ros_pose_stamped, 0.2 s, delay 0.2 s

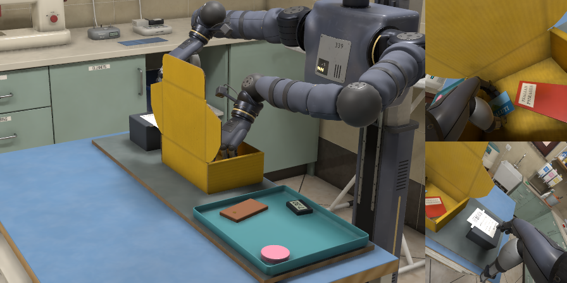R 448 -242 1038, 0 0 -100, 100 0 0, 96, tips 15 -12 123, 21 106 124, 4 106 125, -13 107 122, -28 104 102. L 521 75 910, 0 0 -100, -97 -25 0, 46, tips 15 -14 124, 24 -75 125, 6 -75 125, -10 -43 56, -22 -42 51. Base. Camera 1355 1385 1562, -49 -80 -35, -85 52 1
right_pose: {position: {x: 0.4479, y: -0.2423, z: 1.0376}, orientation: {x: -0.708, y: -0.707, z: 0.000, w: 0.000}}
right_gripper: {position: 0.0960}
right_thumb: {thumb_x: 0.0149, thumb_y: -0.0120, thumb_z: 0.1231}
right_index: {index_x: 0.0211, index_y: 0.1056, index_z: 0.1242}
right_middle: {middle_x: 0.0039, middle_y: 0.1063, middle_z: 0.1253}
right_ring: {ring_x: -0.0126, ring_y: 0.1067, ring_z: 0.1216}
right_little: {little_x: -0.0282, little_y: 0.1044, little_z: 0.1022}
left_pose: {position: {x: 0.5206, y: 0.0754, z: 0.9104}, orientation: {x: -0.791, y: 0.612, z: 0.000, w: 0.001}}
left_gripper: {position: 0.0457}
left_thumb: {thumb_x: 0.0146, thumb_y: -0.0142, thumb_z: 0.1242}
left_index: {index_x: 0.0236, index_y: -0.0747, index_z: 0.1252}
left_middle: {middle_x: 0.0060, middle_y: -0.0751, middle_z: 0.1253}
left_ring: {ring_x: -0.0103, ring_y: -0.0426, ring_z: 0.0557}
left_little: {little_x: -0.0221, little_y: -0.0423, little_z: 0.0508}
base: {forward: 0.0000, left: 0.0000, turn_left: 0.000}

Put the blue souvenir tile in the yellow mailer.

right_pose: {position: {x: 0.4479, y: -0.2422, z: 1.0376}, orientation: {x: -0.708, y: -0.707, z: 0.000, w: 0.000}}
left_pose: {position: {x: 0.5198, y: 0.0757, z: 0.9124}, orientation: {x: -0.791, y: 0.612, z: 0.000, w: 0.001}}
left_gripper: {position: 0.0545}
left_thumb: {thumb_x: 0.0146, thumb_y: -0.0093, thumb_z: 0.1243}
left_index: {index_x: 0.0238, index_y: -0.0801, index_z: 0.1253}
left_middle: {middle_x: 0.0060, middle_y: -0.0802, middle_z: 0.1253}
left_ring: {ring_x: -0.0106, ring_y: -0.0424, ring_z: 0.0556}
left_little: {little_x: -0.0214, little_y: -0.0415, little_z: 0.0515}
base: {forward: 0.0000, left: 0.0000, turn_left: 0.001}
